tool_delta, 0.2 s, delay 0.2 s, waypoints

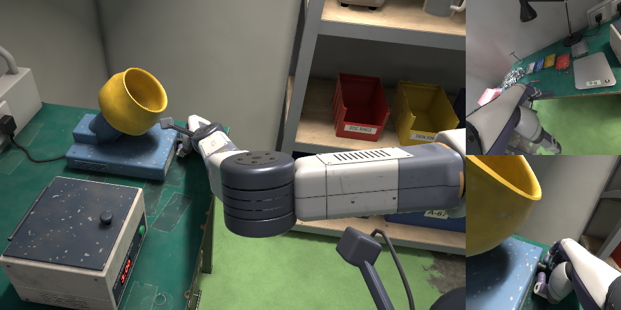R -93 654 784, -44 85 28, 13 -25 96, 10, tips 17 29 107, 18 65 108, 6 43 75, -10 40 66, -21 39 59. L 64 412 67, 0 100 0, 92 0 38, 96, tips 15 12 123, 21 -106 124, 4 -106 125, -13 -107 122, -28 -104 102. Base. Camera 672, 4 66 75, 100 -6 0

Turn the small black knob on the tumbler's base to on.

R499500499505500504491t500505500i500491500m499500500r500500499l500500500 B500500500
